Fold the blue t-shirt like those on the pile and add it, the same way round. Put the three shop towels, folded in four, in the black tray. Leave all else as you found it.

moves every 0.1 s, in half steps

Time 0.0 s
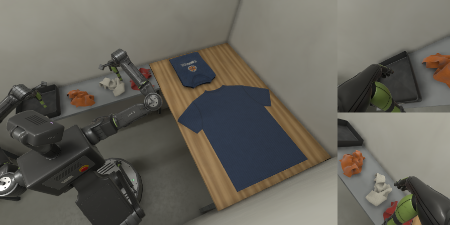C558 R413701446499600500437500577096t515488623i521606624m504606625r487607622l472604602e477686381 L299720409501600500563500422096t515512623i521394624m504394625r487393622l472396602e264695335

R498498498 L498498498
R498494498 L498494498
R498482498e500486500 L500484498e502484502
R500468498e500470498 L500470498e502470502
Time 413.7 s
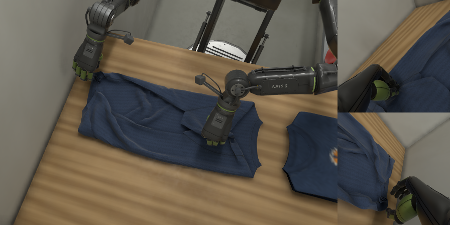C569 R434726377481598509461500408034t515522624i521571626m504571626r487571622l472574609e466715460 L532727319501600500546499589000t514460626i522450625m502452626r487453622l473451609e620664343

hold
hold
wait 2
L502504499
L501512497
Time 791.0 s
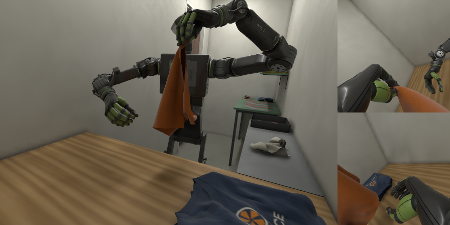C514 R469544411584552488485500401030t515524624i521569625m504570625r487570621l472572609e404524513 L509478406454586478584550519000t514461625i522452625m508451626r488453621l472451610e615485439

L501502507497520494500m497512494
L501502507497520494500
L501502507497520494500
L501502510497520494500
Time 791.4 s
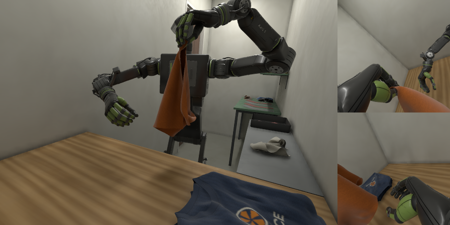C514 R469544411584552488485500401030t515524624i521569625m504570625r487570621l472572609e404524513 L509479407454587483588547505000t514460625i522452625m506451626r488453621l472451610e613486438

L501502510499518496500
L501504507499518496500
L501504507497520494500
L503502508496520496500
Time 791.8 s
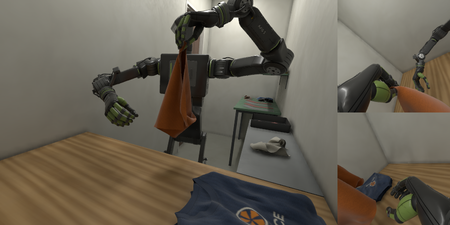C514 R469544411584552488485500401030t515524624i521569625m504570625r487570621l472572609e404524513 L509481408456589488590544492000t514460625i522452625m505451626r488453621l472451610e610488436

L503502508494518497500
L503502508494518497500e490500496
L503502508494520497500
L501500510494520497500
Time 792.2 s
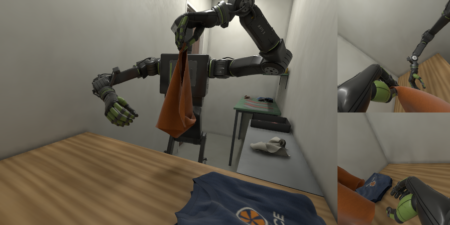C514 R469544411584552488485500401030t515524624i521569625m504570625r487570621l472572609e404524513 L510481410456589490588541477000t513460625i522452625m505450626r488453621l472451610e607488435

L500502508494518497500
L501502507493518499500
L503504508494520497500
L503502508494520497500
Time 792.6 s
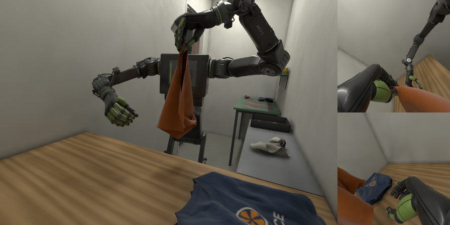C514 R469544411584552488485500401030t515524624i521569625m504570625r487570621l472572609e404524513 L510483411456590493585538463000t513460625i522452625m505450626r488453621l472451610e604489434

L503502508494520497500
L501502507494518497500
L500502508496518499500
L503502508496520499500
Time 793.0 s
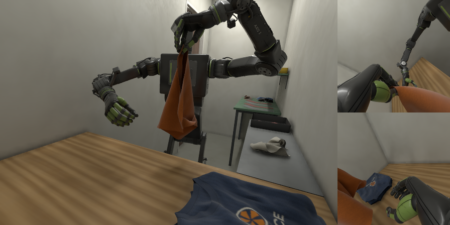C514 R469544411584552488485500401030t515524624i521569625m504570625r487570621l472572609e404524513 L510483413457590495579535450000t513460624i522452625m505450627r488453621l472451610e600489433

L503502508493520499500
L501502507493518499500
L503502508494518497500
L503502508494520497500
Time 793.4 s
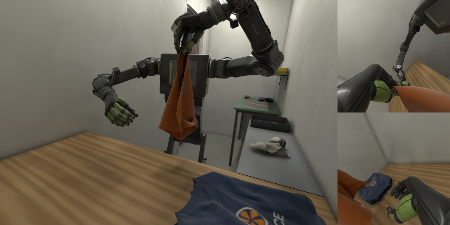C514 R469544411584552488485500401030t515524624i521569625m504570625r487570621l472572609e404524513 L510484414458590497571532438000t513459624i522452625m505450627r488453621l472451610e597489431

L503502508494520497500e483488497
L501502507494518497500e483488497
L501500507494516497500
L501500507496512499500
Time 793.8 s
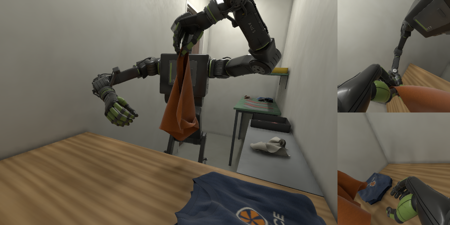C514 R469544411584552488485500401030t515524624i521569625m504570625r487570621l472572609e404524513 L510485415459591499563527427000t513459624i522452625m505450627r488453621l472451610e593487431

L503500506497508500500
hold
L503498503500502500500
hold
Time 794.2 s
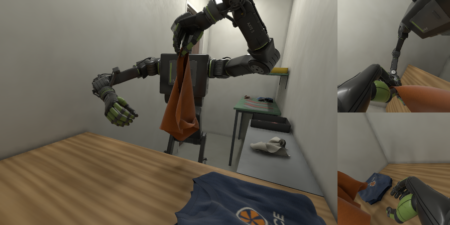C514 R468544411584552488485500401030t515524624i521569625m504570625r487570621l472572609e404524513 L510486415459591500560527424000t513459624i522452625m505450627r488453621l472451610e592488431

hold
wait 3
R503494500499498504500t500497500i500503500m500503500r500503500l500503500 L500498503
R503490497496494507500 L500498506497502500500
R504488496493492510500 L500500506497504500500
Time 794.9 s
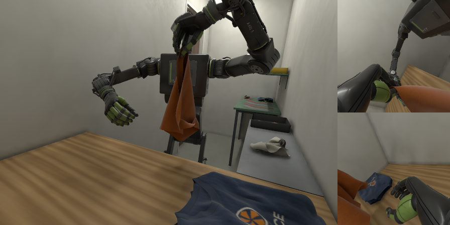C514 R469544411583554489487498401034t515522624i521571625m504572625r487572621l472574609e405524512 L510486416459591499559526424000t513459624i522452625m505450627r488453621l472451610e592487431

R504486493492490511500 L500500506499504501500
R506482491492488514500 L500500506499504501500
R507482493490486516500 L500498506499504501500
R506482491489486517500 L499498507499504501500
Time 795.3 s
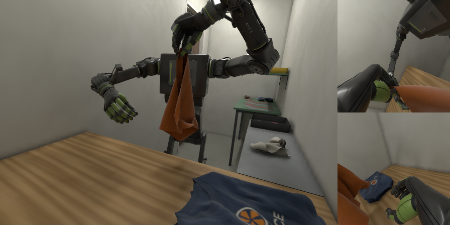C514 R469541409578562492497491400036t515521624i521572625m504572625r487573621l472575609e406523509 L510486416459591500557526422000t513459624i522452625m505450627r488453621l472451610e592488430

R508482491489486514500 L500498508499504501500
R508484491490486516500 L500498508499504501500
R507484493489486517500 L499500507499504501500
R507484493489486517500 L499500507497506503500
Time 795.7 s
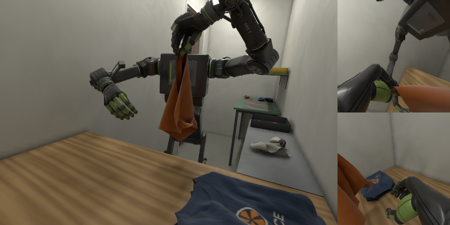C514 R470539407571570494509483402036t515521624i521572625m504572625r487573621l472575609e408521504 L509486418458591500554525420000t513459624i522452625m505450627r488453621l472451610e591488430

R507484493490486516500 L499500507
R510484493489486514500 L499498507497504500500
R511486494487486516500 L500498506497504500500
R510486496489486517500 L499500507499506501500
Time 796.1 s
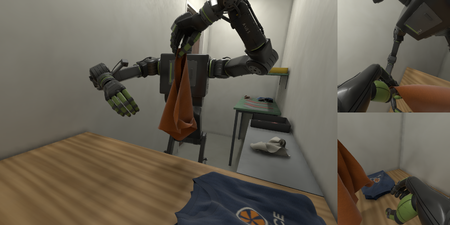C514 R472536405563578495521477405036t515521624i521572625m504572625r487573621l472575609e410519500 L509486418457590500551524418000t513459624i522452625m505450627r488453621l472451610e590488430

R511486497490486516500 L500500508499506501500
R511488497489484514500 L500500508499504501500
R511486497487484513500 L499500507499504501500
R511488497487484510500 L500500506499504501500
